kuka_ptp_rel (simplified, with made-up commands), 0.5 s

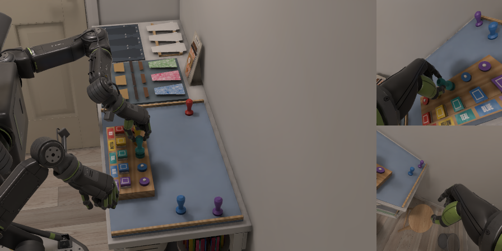R joints 107 99 -71 134 -92 90 -138, 325 -382 1029, 0 0 -100, 99 -13 0, 27, tips 15 18 124, 15 76 126, 6 43 74, -10 40 66, -22 39 59. L joints 94 21 -90 114 56 -92 92, 456 3 916, 2 1 -100, -100 1 -2, 10, tips 15 -29 124, 16 -63 125, 7 -45 62, -11 -43 56, -22 -42 51. Torso joints 330. Base. Camera 368 -1354 2046, 14 77 -62, 98 -17 1

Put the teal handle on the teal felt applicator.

R: GRIP(26.4)
L: PTP_REL {A1 -1.02, A2 -0.05, A3 -0.93, A4 0.26, A5 -1.86, A6 0.36, A7 0.93}
L: GRIP(0.0)
